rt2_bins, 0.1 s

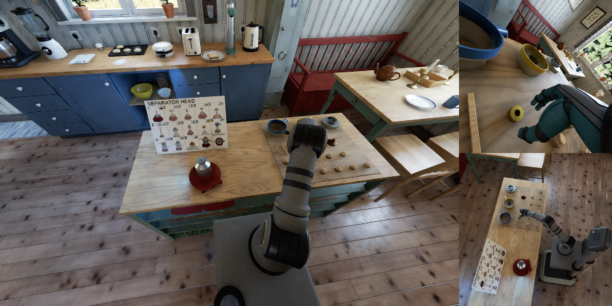R 525 -338 49, 0 0 -100, 50 -86 0, 44, tips 13 11 105, 20 68 106, 5 67 106. Base. Head -8 52. Camera 14 147 725, 61 -9 -79, -15 -99 0

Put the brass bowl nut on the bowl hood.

0 130 129 125 128 128 128 116 128 128 128 128 128 128 128 128 128 128 128 128 128 128
